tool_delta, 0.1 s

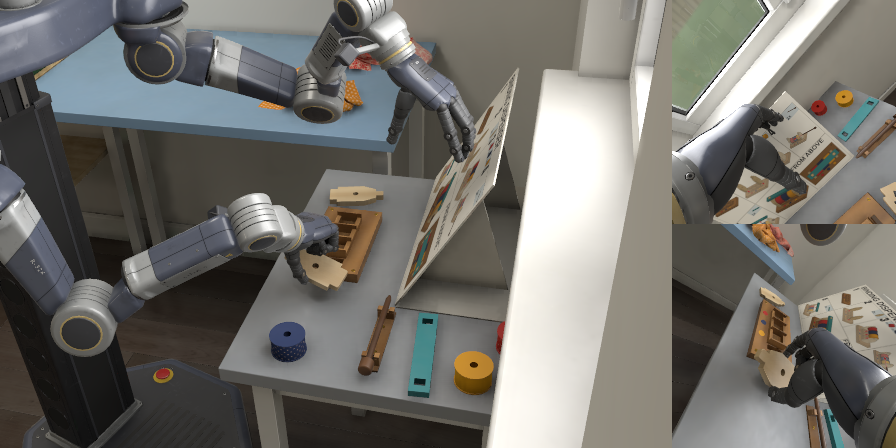R -83 830 1074, 14 98 14, 47 -19 86, 33, tips 15 13 124, 15 78 125, 6 44 64, -9 41 57, -21 40 52. L 108 614 1082, 0 100 0, -86 0 51, 96, tips 15 12 123, 21 -106 124, 4 -106 125, -13 -107 122, -28 -104 102. Base. Camera 895, -3 57 82, 100 5 0

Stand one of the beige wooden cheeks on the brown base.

R499503498493512512485t501520497i502480496m500500499r499500499l500500500 L500500500500500500500 B500500500
